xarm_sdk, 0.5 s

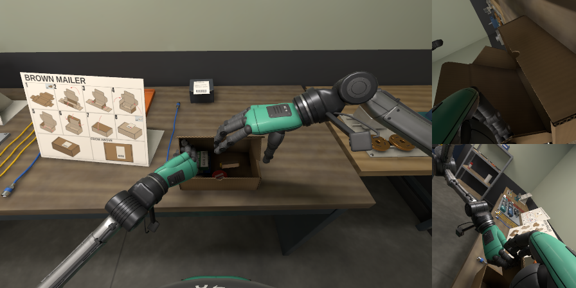R 351 -60 239, 0 34 -94, 0 94 34, 96, tips 15 -12 123, 21 106 124, 4 106 126, -12 107 122, -28 104 102. L 438 88 139, 97 8 -24, -10 99 -8, 0, tips 15 -25 124, 20 -36 120, 5 -38 120, -13 -47 122, -27 -49 109. Base. Head 0 46. Camera 94 0 551, 68 0 -74, 0 -100 0
right.set_servo_cartesian([351.3, -60.3, 238.7, 160.2, 0.2, 179.9])
right.set_gripper_position(850)
right.move_thumb(15.5, -12.0, 123.1)
right.move_index(21.1, 105.6, 124.0)
right.move_middle(4.1, 106.0, 125.8)
right.move_ring(-12.5, 107.0, 121.6)
right.move_little(-28.4, 104.4, 102.1)
left.set_servo_cartesian([437.6, 88.2, 139.2, -162.5, 75.5, -157.2])
left.set_gripper_position(0)
left.move_thumb(15.0, -25.1, 123.6)
left.move_index(19.5, -35.9, 119.6)
left.move_middle(5.0, -38.3, 119.9)
left.move_ring(-12.7, -46.5, 122.0)
left.move_little(-27.3, -48.7, 108.9)
base.move(0.0, 0.0, 0.0)
head.move(0.1, 45.7)

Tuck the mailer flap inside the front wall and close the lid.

right.set_servo_cartesian([364.5, -63.8, 217.9, 160.2, 0.2, 179.9])
right.move_thumb(15.5, -12.0, 123.2)
right.move_middle(4.1, 105.9, 125.4)
right.move_ring(-12.4, 106.9, 121.3)
right.move_little(-28.4, 104.7, 102.5)
left.set_servo_cartesian([438.5, 87.6, 138.1, -162.2, 75.3, -157.1])
left.move_thumb(20.2, -60.9, 108.9)
left.move_index(16.5, -15.9, 103.6)
left.move_middle(5.9, -32.5, 115.5)
left.move_little(-27.4, -48.6, 108.9)
